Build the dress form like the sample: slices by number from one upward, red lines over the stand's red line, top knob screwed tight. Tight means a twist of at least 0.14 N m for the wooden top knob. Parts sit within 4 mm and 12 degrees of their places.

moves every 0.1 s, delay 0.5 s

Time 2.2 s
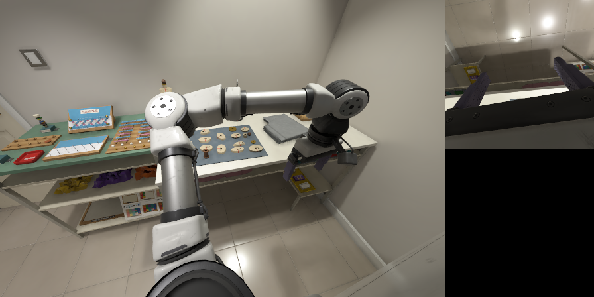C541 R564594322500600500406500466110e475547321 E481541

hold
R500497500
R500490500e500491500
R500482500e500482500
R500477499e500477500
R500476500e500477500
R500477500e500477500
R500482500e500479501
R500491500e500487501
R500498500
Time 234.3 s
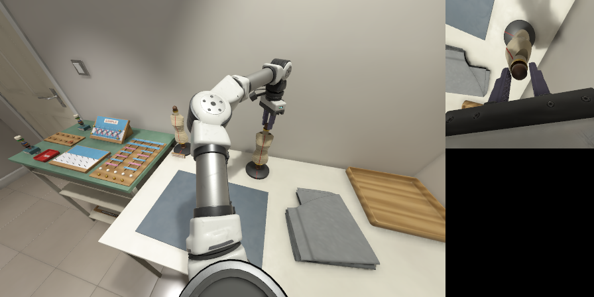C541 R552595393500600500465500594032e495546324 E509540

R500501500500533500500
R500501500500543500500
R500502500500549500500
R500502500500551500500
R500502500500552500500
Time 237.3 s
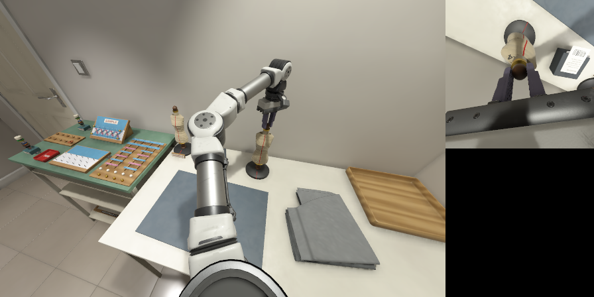C541 R552595393500600499406500465024e493560329 E509540

hold
hold
R500502500500500500510
R500502500500500500508
hold
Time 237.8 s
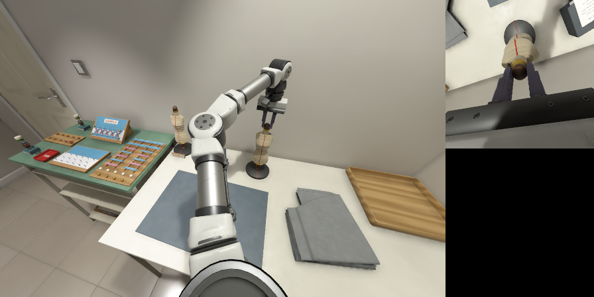C541 R552596393500600499408500539024e493561329 E509540

hold
R500500500500497500500
R500499500500487500500
R500499500500474500500
R500499500500461500500
R500499500500452500500
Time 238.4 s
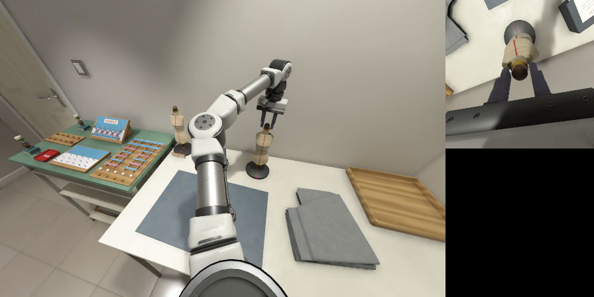C541 R552596392500600499409500542034e493561329 E509540

R500499500500449500500
R500500500500448500500
R500500500500448500500
R500499500500448500500
R500499500500448500500
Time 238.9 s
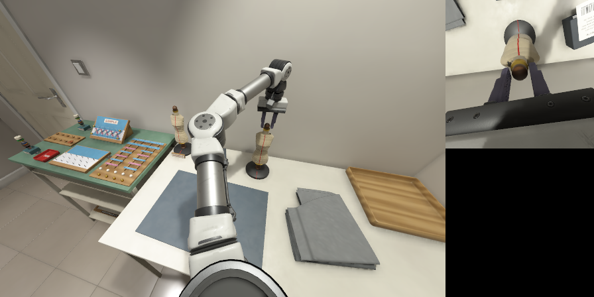C541 R552596392500600499400500507032e493561329 E509540

R500500500500448500500
R500500500500448500500
R500500500500448500500
R500500500500448500500
R500500500500449500500
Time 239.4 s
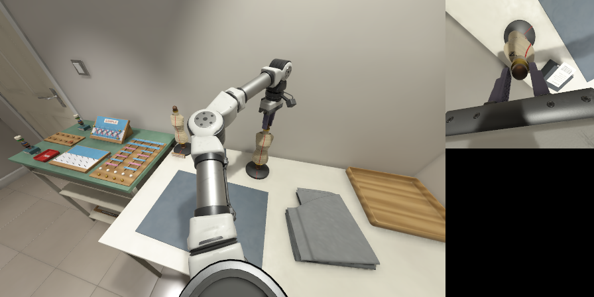C541 R552595392500600499437499422032e493559328 E509540

R500500500500449500500
R500500500500448500500
R500500500500448500500
R500500500500448500500
R500500500500448500500
